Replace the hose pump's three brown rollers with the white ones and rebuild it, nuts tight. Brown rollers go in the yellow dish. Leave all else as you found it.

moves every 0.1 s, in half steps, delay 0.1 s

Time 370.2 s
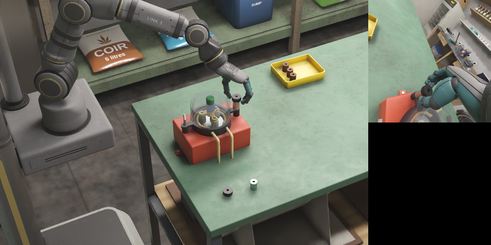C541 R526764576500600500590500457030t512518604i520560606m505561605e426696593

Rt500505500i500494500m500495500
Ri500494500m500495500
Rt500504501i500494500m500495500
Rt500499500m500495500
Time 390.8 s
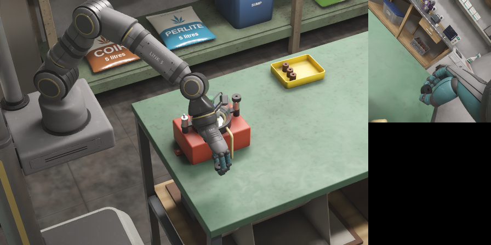C541 R510775529500600499541499409019t513524605i520555605m506555605e431699589

R436410600
R436414603
R434422604
R437434602
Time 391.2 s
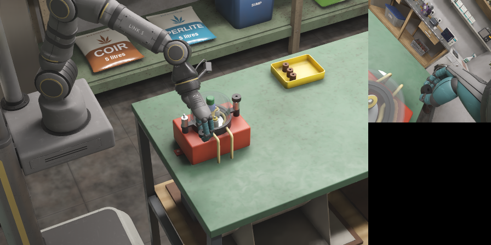C541 R500760545501600499541499409019t513524605i520555605m506555605e414692594

R445462589
R457490569
R475516542
R489530521
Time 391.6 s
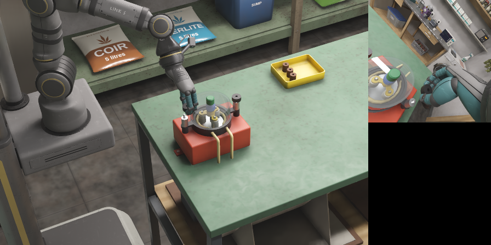C541 R492755558500600499541499409019t513524605i520555605m506555605e403691596

R496526508
hold
hold
hold
